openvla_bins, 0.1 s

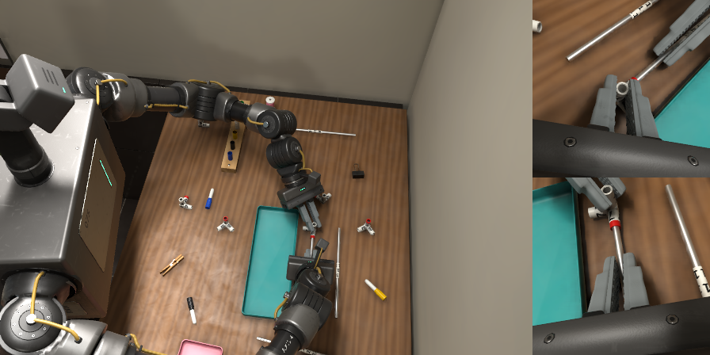R 117 200 1323, 11 -24 96, 99 11 -8, 7. L 127 125 1359, 38 91 17, -86 42 -29, 11. Base. Camera 2022, 0 -57 -82

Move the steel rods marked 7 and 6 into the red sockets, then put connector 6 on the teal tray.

128 126 129 128 128 128 1 128 128 127 127 128 128 0 128 128 128
